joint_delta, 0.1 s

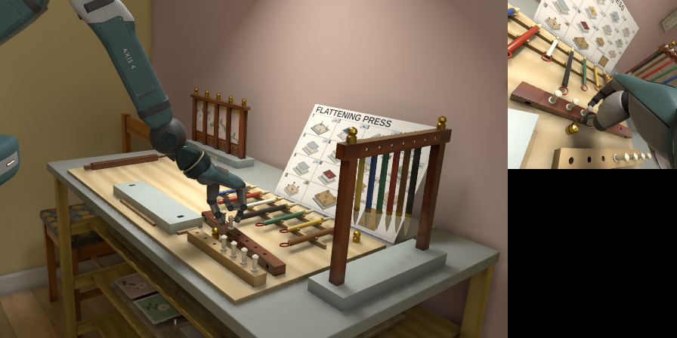R joints -14 41 114 -18 -1, 611 153 60, 11 2 -99, 96 25 11, 9, tips 15 30 124, 15 64 125, 6 43 73. Torso joints 623. Base. Camera 654 -841 462, 1 96 -28, 100 1 5

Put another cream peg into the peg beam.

R523455522524502501t501500500i500500500m500500500 B500500500
